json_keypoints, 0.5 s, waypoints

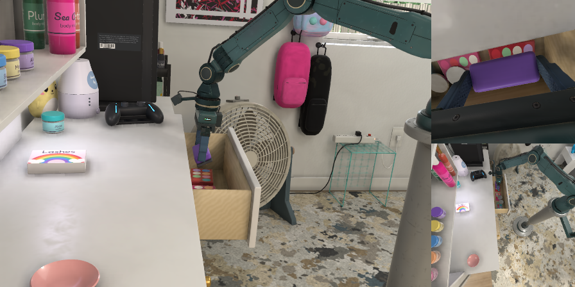R 450 -406 717, 8 0 -100, -4 -100 -1, 99. Camera 622 826 1163, -16 -93 -32, -99 15 7
{"arm": {"points": [440.2, -406.4, 836.7, 452.6, -346.6, 717.5, 448.1, -465.6, 716.8]}}

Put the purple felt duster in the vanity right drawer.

{"arm": {"points": [439.9, -405.4, 796.6, 452.4, -350.7, 677.3, 448.2, -459.8, 676.8]}}
